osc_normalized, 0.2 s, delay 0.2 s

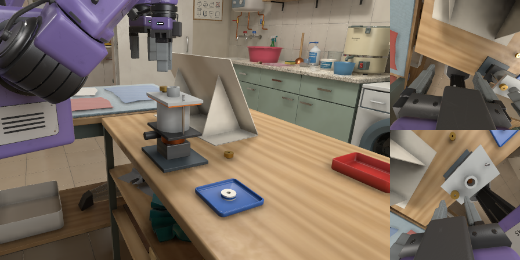R 422 -61 247, 0 -1 -100, -75 -66 0, 44. L 489 146 259, 0 0 -100, 0 -100 0, 94. Base. Camera -65 -711 328, 65 70 -31, 74 -68 2

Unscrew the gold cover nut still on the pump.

[0.000, 0.000, 0.000, 0.000, 0.000, 0.000, 0.07, 0.000, 0.000, 0.000, 0.000, 0.000, 0.000, -1.00, 0.000, 0.000, 0.000]
